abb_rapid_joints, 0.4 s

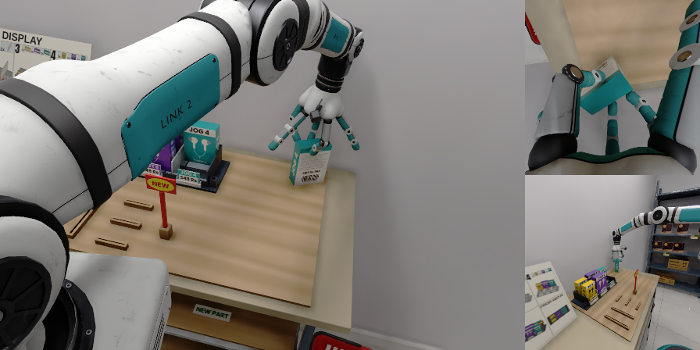R joints 28 76 35 5 74 -49, 708 -317 128, -5 12 -99, 94 34 0, 47, tips 0 -31 146, 113 -37 129, 18 26 146, -18 25 146, -112 -36 129. Torso joints 837. Base. Camera -67 -183 637, 78 -3 -63, 3 -100 9
MoveAbsJ [27.8,76.3,35.1,4.9,74.1,-48.9], vmax, fine, tool0;
g_MoveTo 46.6;
Set_thumb [0.0,-31.4,146.4];
Set_index [112.7,-36.6,129.1];
Set_middle [18.2,25.8,146.4];
Set_ring [-18.0,25.1,146.1];
Set_little [-112.4,-36.3,129.3];
Set_torso [837.2];
Set_base [0.0,0.0,0.0];

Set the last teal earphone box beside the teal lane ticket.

MoveAbsJ [27.7,76.7,34.6,5.0,74.0,-48.9], vmax, fine, tool0;
g_MoveTo 33.6;
Set_thumb [0.0,-26.7,146.5];
Set_index [112.4,-36.4,129.3];
Set_middle [14.3,20.3,146.5];
Set_ring [-14.5,19.8,146.1];
Set_little [-112.5,-36.2,129.2];
Set_base [-0.2,0.2,0.0];
